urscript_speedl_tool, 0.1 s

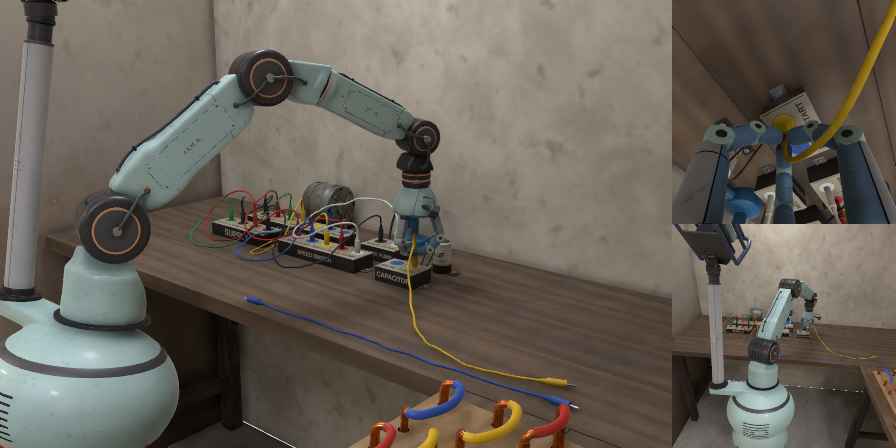R 164 497 1564, 1 100 0, -98 1 21, 7, tips 0 -11 133, 10 6 133, -10 6 133. Base. Camera 560, 0 26 96, 100 1 0

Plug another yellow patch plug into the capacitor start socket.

speedl(in_tool([0.000, -0.001, 0.032, 0.00, 0.00, 0.00]), a=5)
rq_move(250)
set_thumb([0.000, 0.016, 0.004])
set_index([0.000, 0.000, 0.000])
set_middle([0.000, 0.000, 0.000])
set_base([0.000, 0.000, 0.00])
